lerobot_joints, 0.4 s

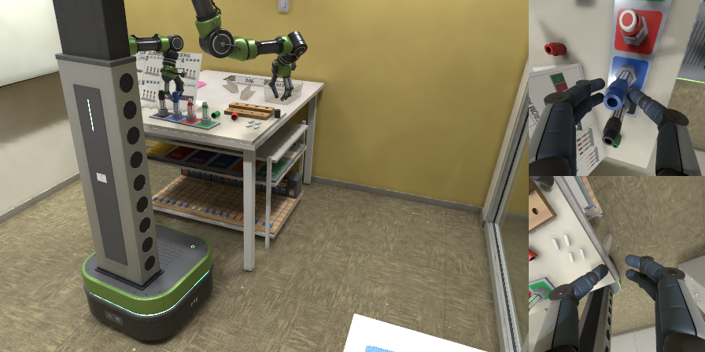R joints 33 12 79 38 -103 76, 483 -404 937, 0 0 -100, -25 -97 0, 24, tips 0 -21 145, 12 20 147, -12 20 147. L joints -19 -4 91 9 -111 22, 403 103 885, 25 0 -97, -97 -2 -25, 34, tips 0 26 146, 12 -25 147, -12 -25 147. Torso joints 807. Base. Camera -1124 -1146 1437, 80 40 -45, 46 -89 2
{"right_j1.pos": 33.1, "right_j2.pos": 12.0, "right_j3.pos": 79.4, "right_j4.pos": 38.4, "right_j5.pos": -103.0, "right_j6.pos": 76.4, "right_grip.pos": 19, "right_thumb_x.pos": 0.0, "right_thumb_y.pos": -20.8, "right_thumb_z.pos": 145.2, "right_index_x.pos": 11.5, "right_index_y.pos": 20.1, "right_index_z.pos": 146.8, "right_middle_x.pos": -11.5, "right_middle_y.pos": 19.8, "right_middle_z.pos": 146.9, "left_j1.pos": -19.2, "left_j2.pos": -3.8, "left_j3.pos": 91.2, "left_j4.pos": 9.3, "left_j5.pos": -111.1, "left_j6.pos": 21.6, "left_grip.pos": 27, "left_thumb_x.pos": 0.0, "left_thumb_y.pos": 26.4, "left_thumb_z.pos": 145.8, "left_index_x.pos": 11.5, "left_index_y.pos": -24.9, "left_index_z.pos": 146.8, "left_middle_x.pos": -11.5, "left_middle_y.pos": -24.9, "left_middle_z.pos": 147.0, "t1.pos": 807.5, "forward.pos": 0.0, "left.pos": 0.0, "turn_left.pos": 0.0}

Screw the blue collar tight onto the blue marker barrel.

{"right_j1.pos": 33.1, "right_j2.pos": 12.0, "right_j3.pos": 79.5, "right_j4.pos": 38.4, "right_j5.pos": -102.9, "right_j6.pos": 76.4, "right_grip.pos": 19, "right_thumb_x.pos": 0.0, "right_thumb_y.pos": -21.1, "right_thumb_z.pos": 145.3, "right_index_x.pos": 11.5, "right_index_y.pos": 19.9, "right_index_z.pos": 146.1, "right_middle_x.pos": -11.5, "right_middle_y.pos": 19.7, "right_middle_z.pos": 146.9, "left_j1.pos": -18.3, "left_j2.pos": -4.9, "left_j3.pos": 92.3, "left_j4.pos": 24.9, "left_j5.pos": -93.1, "left_j6.pos": 77.1, "left_grip.pos": 27, "left_thumb_x.pos": 0.0, "left_thumb_y.pos": 26.3, "left_thumb_z.pos": 145.9, "left_index_x.pos": 11.5, "left_index_y.pos": -25.4, "left_index_z.pos": 146.7, "left_middle_x.pos": -11.5, "left_middle_y.pos": -24.8, "left_middle_z.pos": 147.1, "t1.pos": 807.5, "forward.pos": 0.0, "left.pos": 0.1, "turn_left.pos": 0.0}
